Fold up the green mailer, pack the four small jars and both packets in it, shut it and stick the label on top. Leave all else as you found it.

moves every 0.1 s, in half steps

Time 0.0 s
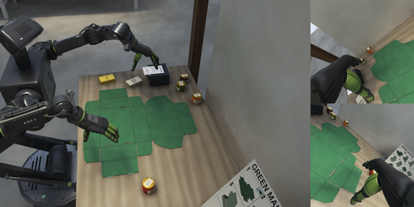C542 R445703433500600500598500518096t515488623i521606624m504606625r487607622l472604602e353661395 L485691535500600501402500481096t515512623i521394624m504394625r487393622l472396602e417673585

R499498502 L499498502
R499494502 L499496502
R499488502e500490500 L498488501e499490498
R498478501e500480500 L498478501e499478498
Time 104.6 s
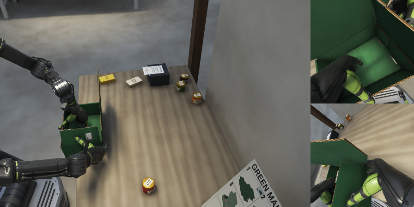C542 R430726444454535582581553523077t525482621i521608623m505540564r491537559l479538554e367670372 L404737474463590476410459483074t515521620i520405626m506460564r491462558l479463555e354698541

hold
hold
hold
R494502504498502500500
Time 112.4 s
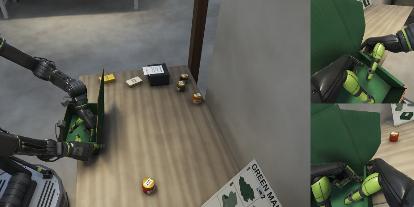C542 R428733449507564577596516478075t533482621i521605624m506541564r491537559l479538554e377641377 L418733458465589471410477538068t515518620i520411628m506460564r490462559l479463554e360695536

hold
hold
R500490486 L496474510
R502482472 L494450518
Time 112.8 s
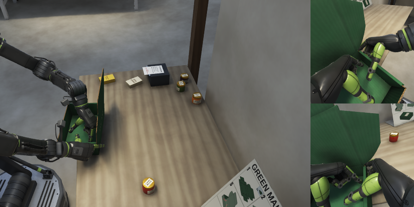C542 R428732448507564577596516478075t533482621i521605625m506541564r491537559l479538554e376640376 L418731459465589471410477538068t515518620i520411628m506460564r490462559l479463554e360695536

R503482460 L484442522504500494500
R507488452 L474446520510498490500
R507490446 L472448520512498488500
R507490446 L474450518512498488500
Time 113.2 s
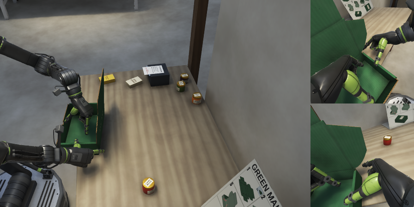C542 R429730439507564577596516478075t533482621i521605625m506541564r491537559l479538554e371640367 L414721463470592474409481536068t515518620i520411628m506460564r490462559l479463554e360692542

R507482448 L476464518512496490500
R507474450 L478478516512494490500i500495499
R507472452 L480484514510492492500
R505476458 L482486514508492492500i500495499
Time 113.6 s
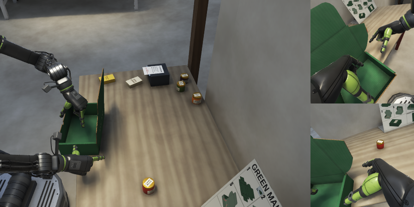C542 R431725426507564577596516478075t533482621i521605625m506541564r491537559l479538554e364639358 L410714467480596482406486530069t515518620i520409628m506460564r490462559l479463554e360691545

R504484472 L488490510506494494500i500495499
R500490486 L492494506504498498500i500495499
Li500494498
R500496502 Li501494498
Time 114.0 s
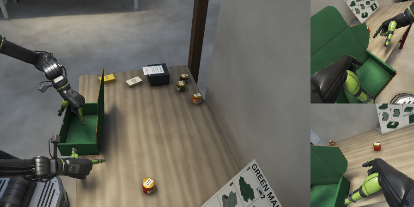C542 R432723421507564577596516478075t533482621i521605625m506541564r491537559l479538554e361640354 L408712468483597485405488527071t515518620i520404627m506460564r490462559l479463554e360691546

Li501494498
Li500495499
L498504504502498498500i500495499
L504532516506490486500i500494498
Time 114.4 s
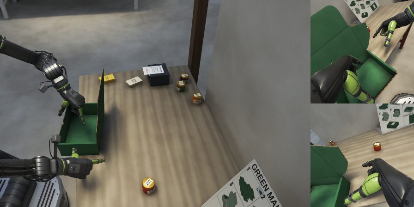C542 R432723421507564577596516478075t533482621i521605625m506541564r491537559l479538554e361640354 L408713469484598485404488527073t515518620i521401626m506460564r490462559l479463554e360691546

L510564530510484476500i500494498
L513578536510480470500e456532525
L515576536510480470500
L528556530506488482500
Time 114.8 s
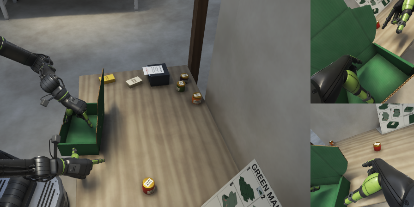C542 R432723421507564577596516478075t533482621i521605625m506541564r491537559l479538554e361640354 L412729476505600492401506514075t515519620i521397625m506460564r490462559l479463554e351698550

L544530521502496494500
L548512513500496498500
L544502507500494500500
L544496505500494500500i501496498
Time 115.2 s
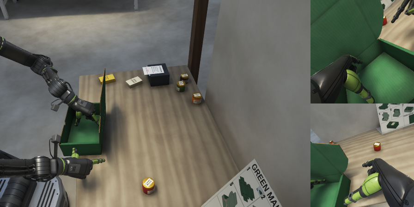C542 R432723421507564577596516478075t533482621i521605625m506541564r491537559l479538554e361640354 L422733479508599493401508510075t515518620i521397625m506460564r490462559l479463554e352697549

L542496505500494498500
L542498505500494498500
L542498505500494500500
L540496505500494500500i500496498e524486484
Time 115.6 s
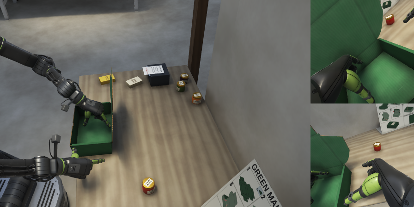C542 R432723421507564577596516478075t533482621i521605625m506541564r491537559l479538554e361640354 L432733480508599493400508505075t515518620i521398625m506460564r490462559l479463554e356696544

L538496507500494498500
L538498505500494498500i499496498
L536498505500494500500
L538496507500492500500
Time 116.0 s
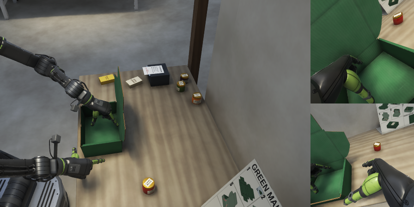C542 R432723421507564577596516478075t533482621i521605625m506541564r491537559l479538554e361640354 L440733481508599494400509502074t515518620i521399626m506460564r490462559l479463554e361693541

L532494506i500496498
L498480500500496498500
R496496500498498498500 L464466495i501496499
R494488494492488494500 L462468501500502500500
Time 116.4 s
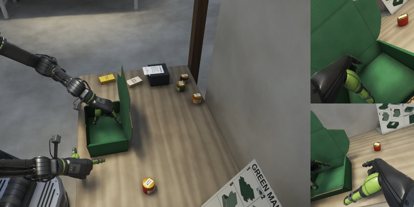C542 R432723421507564576597515479075t533482621i521605625m506541564r491537559l479538554e361639354 L442729480509599494400509498074t515518620i520399626m506460564r490462559l479463554e361693540

R492480486484478490500 L476474508500506502500i501495498
R492480482478474488500 L484480512500506502500i500497499
R494480482478474486500 L488480512500506500500
R492480484480472486500 L488480512500506500500
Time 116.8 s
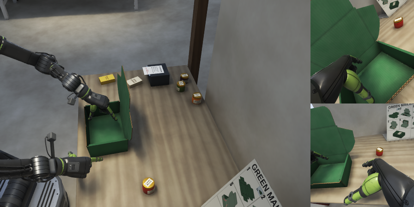C542 R431720417500574567600505495075t533482621i521605625m506541564r491537559l479538554e357638351 L438725482508599494400509502076t515518620i521395624m506460564r490462559l479463554e361692544

R490480482480472488500 L486480510500506500500
R490478482478474488500 L486478512500506502500
R492478484478474486500 L484480512500506502500e500488520
R492478486478472486500 L486480512500506500500e500488520
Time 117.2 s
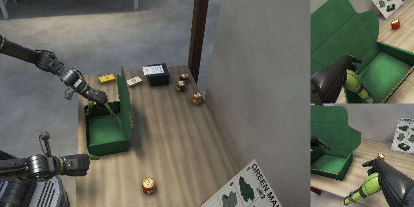C542 R429716412495585553599496515075t533482621i521605625m506541564r491537559l479538554e353639347 L435721484507600494401508506077t515518620i521394624m506460564r490462559l479463554e360690548

R490480484478472488500 L488480512500506500500
R490480484480474488500 L488478512498506500500
R490480484480474488500 L486478512498504500500
R490480484480474486500 L484480510500504502500
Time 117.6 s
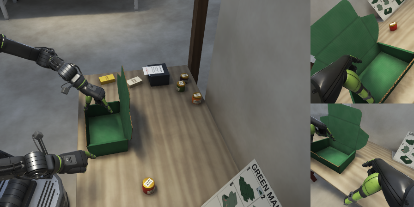C542 R427713408493593537593492536075t533482621i521605625m506541564r491537559l479538554e350639344 L433716487507599493401508510077t515518620i521394624m506460564r490462559l479463554e359688552

R490480484480474486500 L486480512500506502500
R490482486480474488500 L488480512500506500500
R490484488482478490500 L490484510500504500500
R494488492488486494500 L492488506500504500500
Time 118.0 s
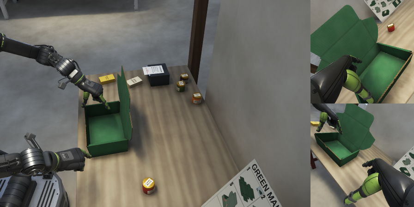C542 R425710404497597522583491554075t533482621i521605625m506541564r491537559l479538554e347638343 L430713489506600493401507514077t515518620i521394624m506460564r490462559l479463554e359687555

R496492496494492498500 L494492504
hold
hold
hold
Lm500500501
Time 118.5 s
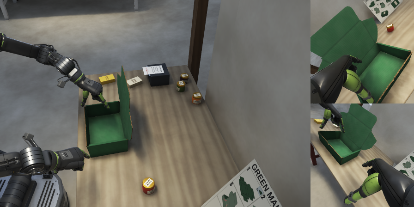C542 R425709403497598519581492557075t533482621i521605625m506541564r491537559l479538554e347638343 L430712489506600493401507515077t515518620i521394624m506460564r490462559l479463554e358687556

Lt500499501i501500500m500502512
Lt500497502i502500500m499490541r500500501l500500501
Lt500495502i502500500m500459557r500499503l500499503
Lt500496502i502500500m500435546r500498506
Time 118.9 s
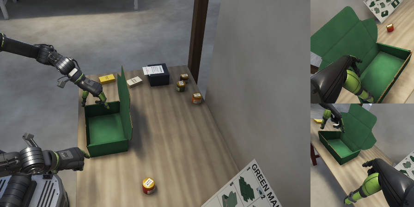C542 R425709403496598519581492557075t533482621i521605625m506541564r491537559l479538554e347638343 L430712489506600493401507515083t515514622i523394624m505438616r490462561l479462556e358687556

Lm501445520l500499504
hold
Lm501490499
Lr500499501
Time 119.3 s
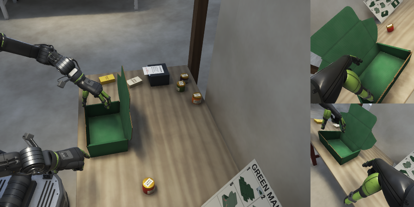C542 R425709403496598519581492557075t533482621i521605625m506541564r491537559l479538554e347638343 L430712489506600493401507515096t515512623i524394624m506395626r490460565l478461559e359687556

Rt499500500
Rt496501501i501501500m500498512
Rt490503502i502501500m499509540r500500501l500500501
Rt486505502i502501500m500541557r500502505l500500502
Rt488504502i502501500m500564546r500501505l500501504
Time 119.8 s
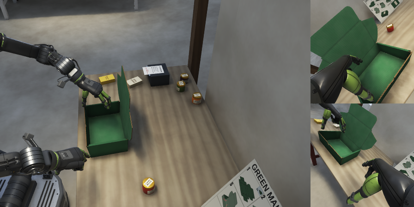C542 R425709403496598519581492557077t523485622i523605624m505549605r491538560l479538555e347638343 L430712489506600493401507515096t515512623i524394624m506394626r490460566l478461560e359687556

Rt492503501m501556521
Rt496501500m502530502r500500502l500501503
Rm501511499r500501501
hold
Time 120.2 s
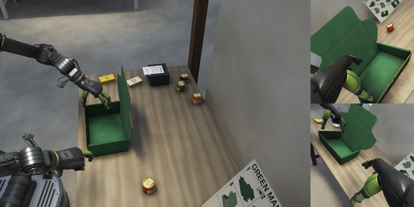C542 R425709403496598519581492557096t515488623i524605625m506604625r491539564l479539559e347638343 L430712489506600493401507515096t515512623i524394624m506394626r490460566l478461560e359687556

Rr500501501
hold
L496498508
Rr499501501 L495498544502504498500
L493498582504506496500
